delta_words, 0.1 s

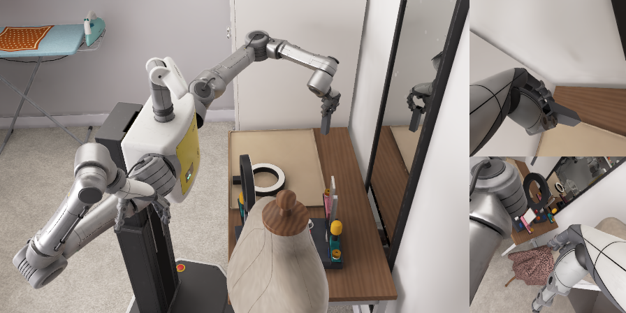R -280 945 846, -8 97 -21, 88 17 45, 104, tips 9 -10 133, 25 112 135, 7 113 135, -11 113 131. L 342 1201 1652, -12 98 13, -69 1 -73, 22, tips 15 -31 134, 26 -70 135, 7 -70 135, -11 -46 60. Base. Camera 1515, -2 65 76, 100 4 0

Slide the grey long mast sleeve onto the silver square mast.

R right 0 tipaway 0t500500500i500500500m500500500r500500500 L right 3 up 28 near 44 cw 9 tipleft 1 close 15t501483495i499508497m499509497r500500500 B500500500
